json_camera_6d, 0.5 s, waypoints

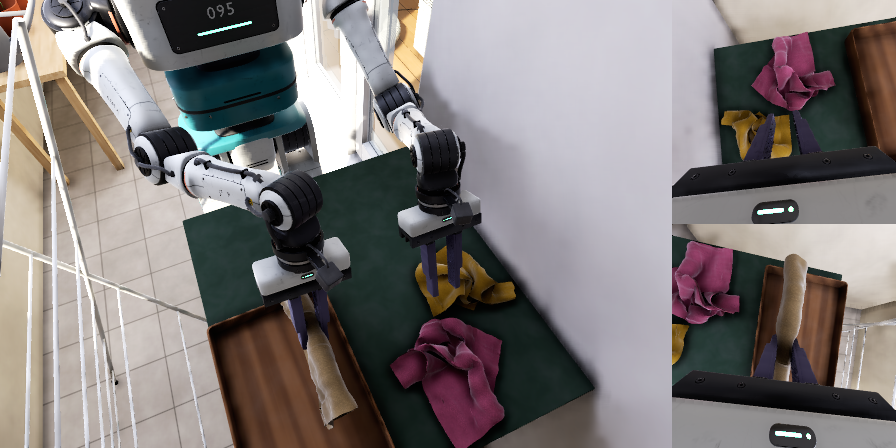R -36 179 658, 7 81 59, -92 28 -27, 22. L 195 109 745, 18 84 51, -93 32 -20, 33. Base. Camera 784, -3 -57 -82
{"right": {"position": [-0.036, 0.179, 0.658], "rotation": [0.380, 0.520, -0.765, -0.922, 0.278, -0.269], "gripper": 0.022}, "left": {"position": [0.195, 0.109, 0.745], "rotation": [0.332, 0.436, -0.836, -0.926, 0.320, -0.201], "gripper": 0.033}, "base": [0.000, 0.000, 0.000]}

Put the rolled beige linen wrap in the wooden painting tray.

{"right": {"position": [-0.015, 0.185, 0.672], "rotation": [0.359, 0.522, -0.774, -0.924, 0.316, -0.216], "gripper": 0.013}, "left": {"position": [0.195, 0.109, 0.745], "rotation": [0.332, 0.436, -0.837, -0.926, 0.320, -0.200], "gripper": 0.033}, "base": [0.000, 0.000, 0.000]}
